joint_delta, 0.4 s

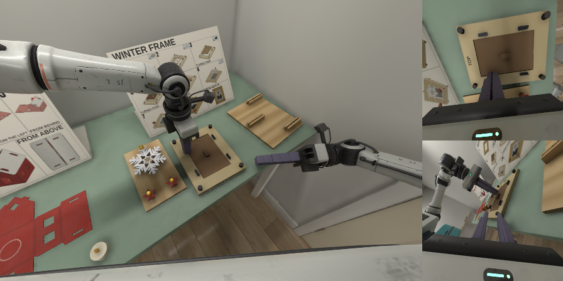R joints 38 68 -72 91 -14 61 -51, 393 -173 851, 6 99 -15, 36 -16 -92, 26. L joints 100 17 -113 91 -80 70 6, 466 57 831, 0 0 -100, -89 -45 0, 2. Torso joints 322. Base. Head -4 52. Camera 145 -5 1284, 62 -4 -79, -7 -100 0

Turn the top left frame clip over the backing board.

R500500500500500500500500 L497500499500500499495516 B500500500 E499500
